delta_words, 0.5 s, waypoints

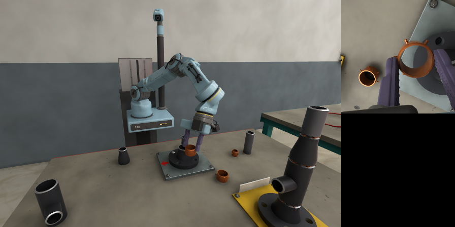R 88 285 472, -25 90 -34, -79 1 62, 39. Base. Camera 406, 0 32 95, 100 0 0

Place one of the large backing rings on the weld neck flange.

R left 24 up 7 away 60 cw 33 close 9 B500500500
